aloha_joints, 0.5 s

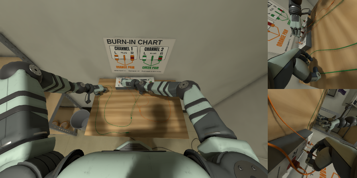R joints 76 8 49 62 -22 3 -152, 624 73 72, 84 23 -49, -25 97 2, 0, tips 15 29 90, 16 44 92, 6 37 56, -9 35 50. L joints 105 28 4 88 -25 -2 -83, 525 250 38, 12 8 -99, -55 84 0, 13, tips 14 -21 90, 14 -57 91, 6 -37 62, -8 -34 55. Torso joints 805. Base. Head 0 57. Camera 126 1 724, 54 0 -84, 0 -100 0
[1.828, 0.492, 0.068, 1.543, -0.445, -0.042, -1.456, 0.16, 0.014, -0.021, 0.090, 0.014, -0.057, 0.091, 0.006, -0.037, 0.062, -0.008, -0.034, 0.055, 1.333, 0.144, 0.848, 1.079, -0.384, 0.051, -2.656, 0.00, 0.015, 0.029, 0.090, 0.016, 0.044, 0.092, 0.006, 0.037, 0.056, -0.009, 0.035, 0.050, 0.805, 0.000, 0.000, 0.000, -0.001, 0.998]

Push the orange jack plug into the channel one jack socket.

[1.827, 0.492, 0.069, 1.542, -0.445, -0.043, -1.455, 0.17, 0.014, -0.022, 0.091, 0.014, -0.057, 0.092, 0.006, -0.037, 0.062, -0.008, -0.034, 0.055, 1.305, 0.126, 0.844, 1.034, -0.395, 0.036, -2.654, 0.00, 0.016, 0.031, 0.089, 0.016, 0.042, 0.090, 0.006, 0.037, 0.057, -0.009, 0.035, 0.050, 0.805, 0.000, 0.000, 0.000, -0.001, 0.998]
